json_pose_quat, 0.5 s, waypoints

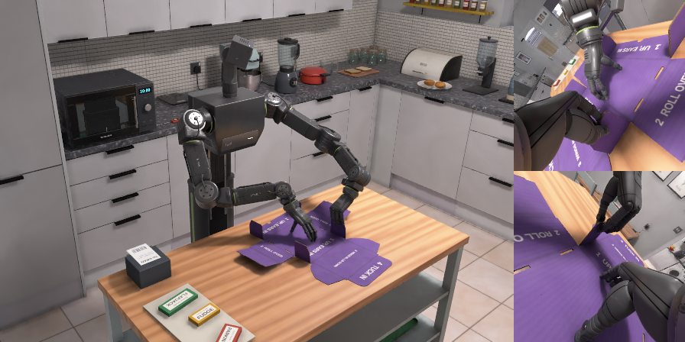R 528 10 13, 0 -1 -100, 94 34 0, 81, tips 13 -10 103, 17 89 104, 1 95 104, -10 90 102, -24 88 86. L 603 122 62, 9 -1 -100, 11 99 0, 0, tips 15 -35 104, 18 -45 106, 2 -42 105, -10 -39 102, -23 -40 92. Base. Camera 1777 -1238 1107, -71 57 -42, 62 78 1
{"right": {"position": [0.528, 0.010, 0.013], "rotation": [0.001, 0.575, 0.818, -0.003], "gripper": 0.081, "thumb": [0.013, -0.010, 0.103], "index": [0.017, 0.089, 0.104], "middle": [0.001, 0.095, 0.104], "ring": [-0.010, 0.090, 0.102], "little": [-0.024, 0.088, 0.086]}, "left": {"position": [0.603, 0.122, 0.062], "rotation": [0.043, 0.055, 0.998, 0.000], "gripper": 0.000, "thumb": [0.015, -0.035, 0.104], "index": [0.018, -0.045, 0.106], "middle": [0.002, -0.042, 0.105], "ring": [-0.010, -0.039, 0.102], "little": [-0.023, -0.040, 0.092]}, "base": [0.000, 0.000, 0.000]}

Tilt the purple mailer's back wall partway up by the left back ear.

{"right": {"position": [0.509, 0.013, 0.008], "rotation": [-0.006, 0.571, 0.821, -0.012], "gripper": 0.069, "index": [0.018, 0.089, 0.104], "middle": [0.007, 0.070, 0.106], "ring": [-0.011, 0.090, 0.102]}, "left": {"position": [0.604, 0.123, 0.061], "rotation": [0.044, 0.053, 0.998, 0.001], "thumb": [0.015, -0.067, 0.085], "index": [0.015, -0.023, 0.094], "middle": [0.004, -0.033, 0.100], "ring": [-0.010, -0.034, 0.099], "little": [-0.023, -0.041, 0.092]}}
